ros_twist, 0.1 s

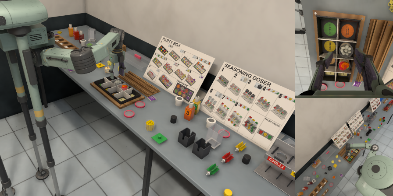R 582 -163 97, 0 0 -100, 100 9 0, 63. Base. Camera -195 -1243 819, 58 60 -55, 75 -66 7

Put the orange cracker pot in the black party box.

twist: {linear: {x: -0.026, y: 0.238, z: 0.001}, angular: {x: 0.00, y: 0.00, z: 0.00}}
gripper: {position: 0.063}
cmd_vel: {linear: {x: 0.000, y: 0.000}, angular: {z: 0.00}}
